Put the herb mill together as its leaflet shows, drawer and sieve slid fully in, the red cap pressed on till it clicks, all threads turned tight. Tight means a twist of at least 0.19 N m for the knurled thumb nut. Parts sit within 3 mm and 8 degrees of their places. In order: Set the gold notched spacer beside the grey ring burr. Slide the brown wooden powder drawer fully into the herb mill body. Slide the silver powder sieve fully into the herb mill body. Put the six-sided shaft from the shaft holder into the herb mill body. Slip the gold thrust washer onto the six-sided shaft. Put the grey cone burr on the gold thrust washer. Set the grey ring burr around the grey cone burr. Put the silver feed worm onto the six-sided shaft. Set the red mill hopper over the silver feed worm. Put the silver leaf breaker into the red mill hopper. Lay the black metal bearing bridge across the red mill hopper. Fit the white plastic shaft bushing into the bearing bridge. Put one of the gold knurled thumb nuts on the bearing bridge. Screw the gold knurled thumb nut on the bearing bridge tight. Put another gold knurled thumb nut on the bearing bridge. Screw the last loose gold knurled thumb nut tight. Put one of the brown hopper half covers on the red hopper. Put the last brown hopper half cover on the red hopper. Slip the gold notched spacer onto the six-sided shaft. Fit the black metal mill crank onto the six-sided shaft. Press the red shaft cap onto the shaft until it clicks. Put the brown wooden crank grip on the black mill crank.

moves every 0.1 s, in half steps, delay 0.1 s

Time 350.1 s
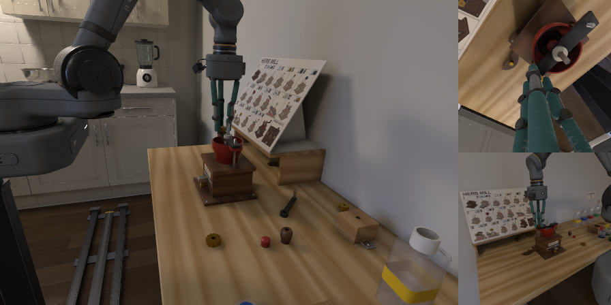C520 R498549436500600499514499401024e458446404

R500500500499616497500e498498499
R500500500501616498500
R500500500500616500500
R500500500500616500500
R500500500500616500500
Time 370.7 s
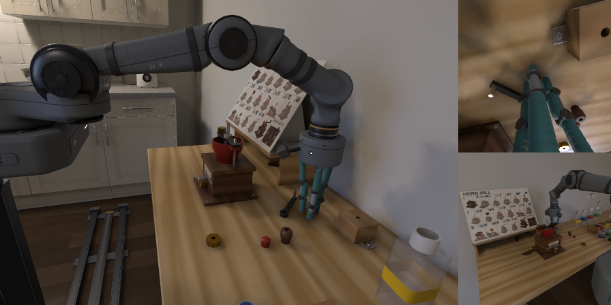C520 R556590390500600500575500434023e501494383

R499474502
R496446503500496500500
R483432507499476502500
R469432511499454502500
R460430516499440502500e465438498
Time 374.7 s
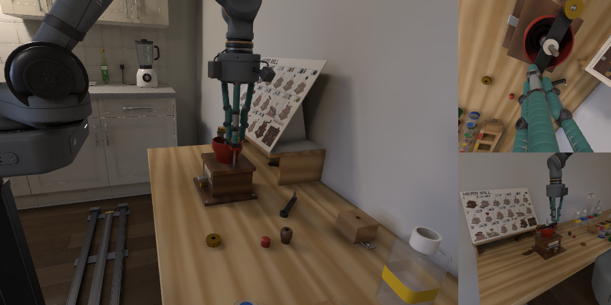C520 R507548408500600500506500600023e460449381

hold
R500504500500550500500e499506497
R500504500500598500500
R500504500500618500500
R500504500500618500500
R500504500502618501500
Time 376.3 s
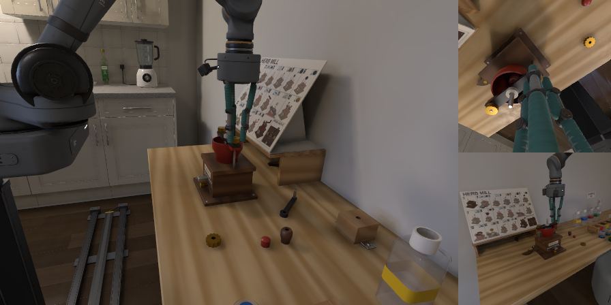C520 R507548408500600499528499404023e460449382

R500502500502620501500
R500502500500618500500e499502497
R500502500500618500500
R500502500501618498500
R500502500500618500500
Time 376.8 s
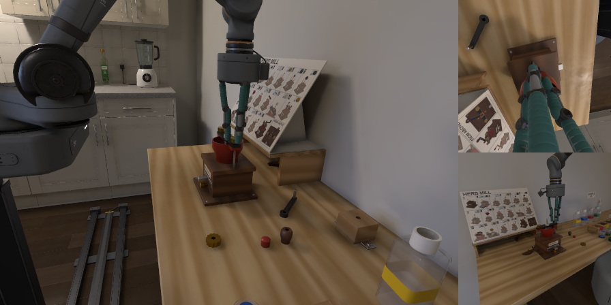C520 R507548408500600499427500432023e461449383

R500502500500618500500
R500502500500618500500
R500502500500618500500
R500502500500616500500
R500502500500618500500e501500498
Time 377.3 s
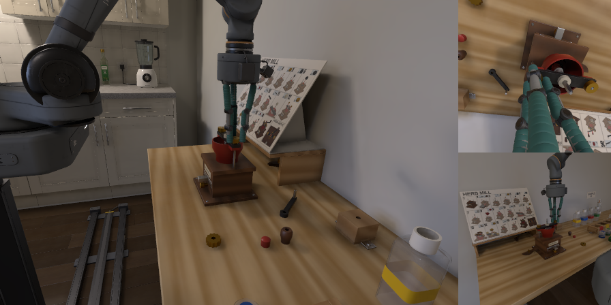C520 R507548408500600499407500536023e460447384

R500502500500610500500
R500502500500568500500
R500502500500524500500
hold
hold
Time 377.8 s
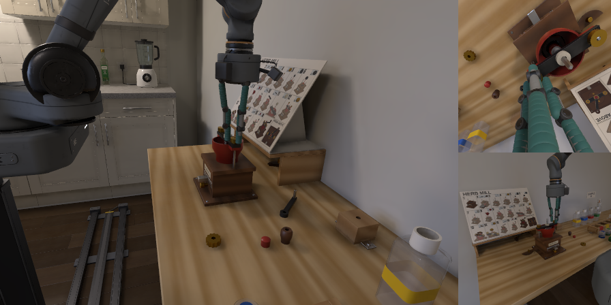C520 R507548408500600499456501590023e461447384

R500502500500498500510
R500502500500498500509
hold
hold
R500498500500492500500
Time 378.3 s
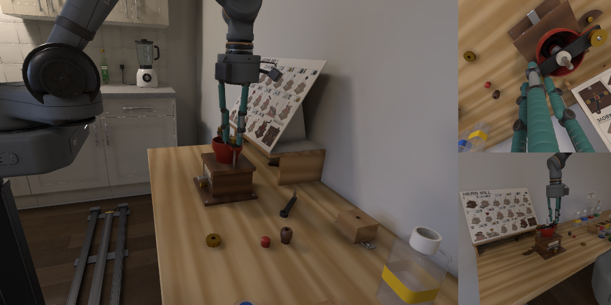C520 R507548408500600499456501590032e461447384

R500500500500450500500
R502500501500406500500
R502500501500386500500
R500500500500382500500
R498500499500380500500
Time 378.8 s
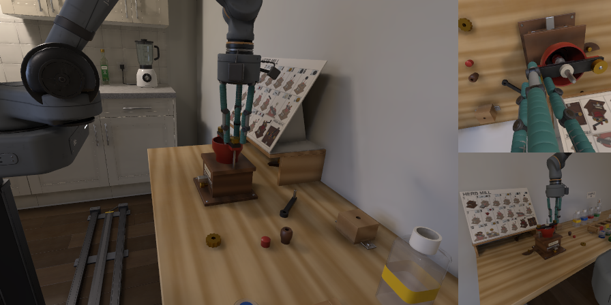C520 R507548408500600499414500551032e461448384

R500500500500380500500
R500500500500380500500
R500500500500382500500
R500500500500382500500
R500500500500382500500
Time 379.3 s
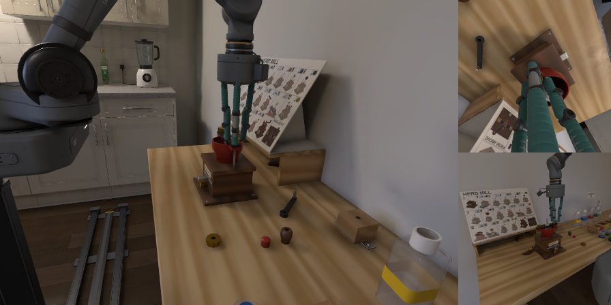C520 R507548408500600499417500445032e461448383

R500500500500382500500e500508491
R500500500500382500500
R499500497500380500500
R500500500500380500500
R501500503499382502500
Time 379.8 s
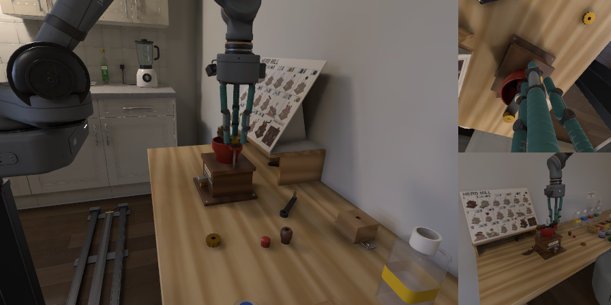C520 R507548408501600499513499401032e460449382

R500500500499382502500
R501500498500382500500
R500500500500382500500
R500500500500382500500
R500500500500382500500
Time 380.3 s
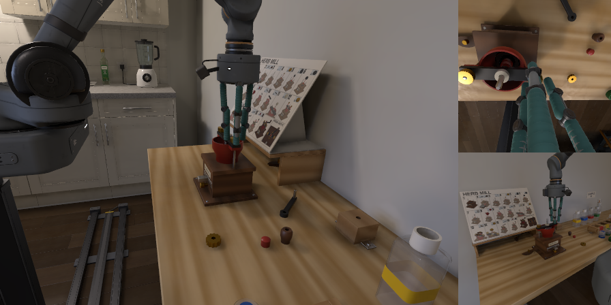C520 R507548408500600500595499468032e460449382

R500500500500382500500
R500500500498382499500
R500500500498380499500
R500500500500382500500
R500500500500382500500
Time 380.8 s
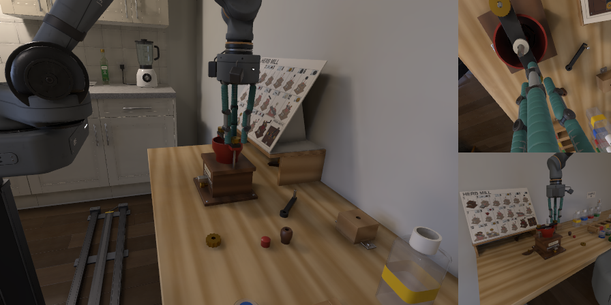C520 R507548408501600500570500571032e460449382

R500500500500390500481e500508496
R500500500500430500500
R500500500500476500500
hold
R500500500
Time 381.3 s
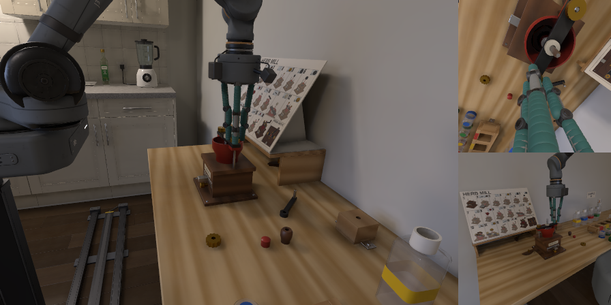C520 R507548408500600500502500600024e460450381

hold
R500500500500508500500
R500500500500550500500
R500500500500594500500
R500500500500614500500
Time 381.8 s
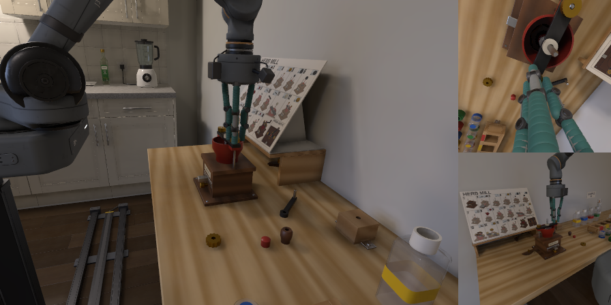C520 R507548408500600500518500598023e460450381

R500500500500618500500
R500500500500618500500
R500500500500620500500
R500500500502618501500
R500500500502620501500
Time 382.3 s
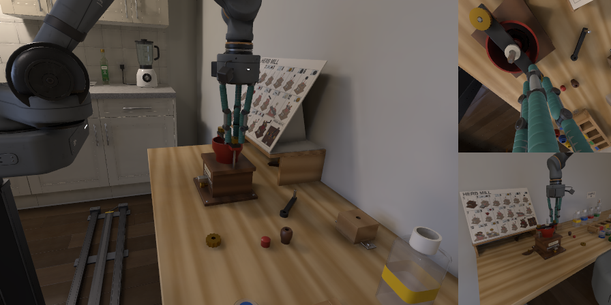C520 R507548408501600499596500529023e460449382

R500500500500618500500e501504498
R500500500500620500500
R500500500502618501500
R500500500502618501500
R500500500502618501500
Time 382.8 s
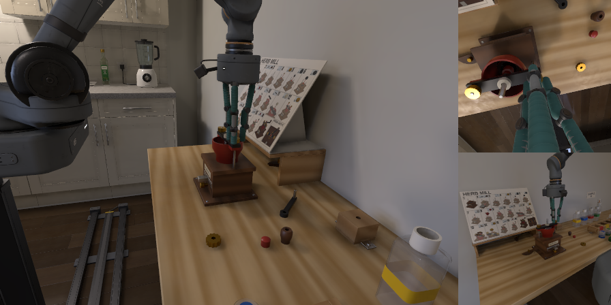C520 R507548408500600499568499427023e461449382

R500500500500620500500
R500500500501618498500
R500500500501618498500
R500500500500618500500
R500500500500618500500e499502497
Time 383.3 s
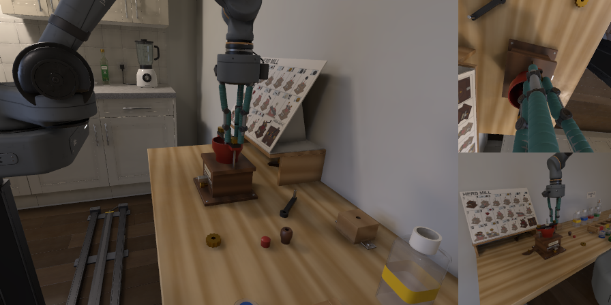C520 R507548408500600499464500407023e461448383

R500500500500620500500
R500500500500618500500
R500500500500620500500
R500500500501620498500
R500500500500620500500
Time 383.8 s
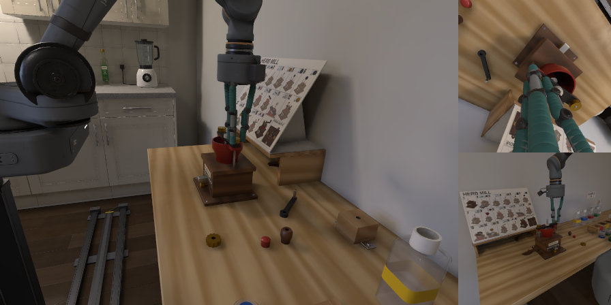C520 R507548408500600499400500491023e461448383

R500500500500618500500
R500500500500616500500
R500500500500610500500
R500500500500568500500
R500500500500526500500
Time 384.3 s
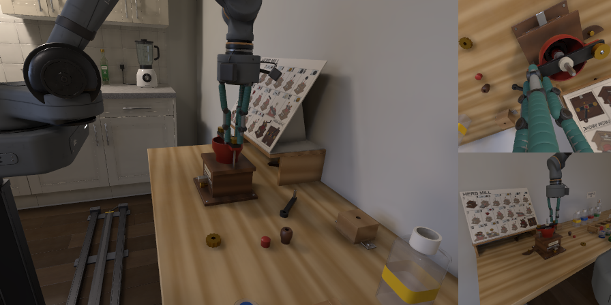C520 R507548408500600499446501584023e461447384

hold
hold
R500500500500498500510
R500500500500500500509
hold
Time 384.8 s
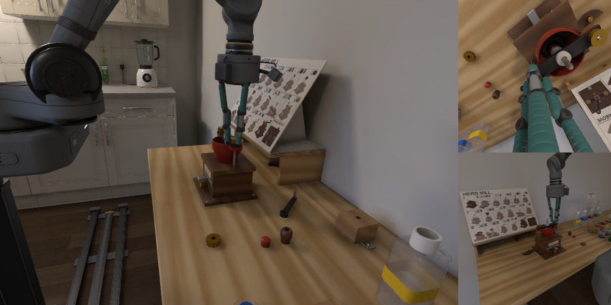C520 R507548408500600499456501590023e461447384

hold
R500500500500490500500
R500500500500450500500
R500500500500406500500e500508491
R500500500500384500500
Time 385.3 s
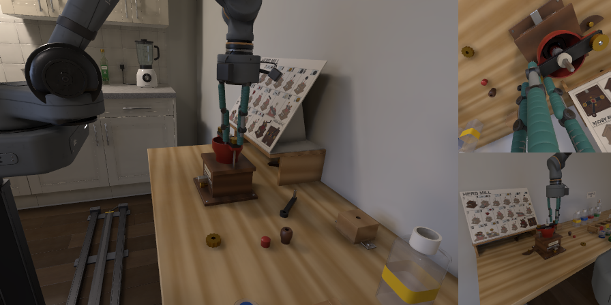C520 R507548408500600499443501582032e461447384

R501500498500382500500
R500500500500384500500
R499500502500382500500
R500500500500382500500
R500500500500382500500
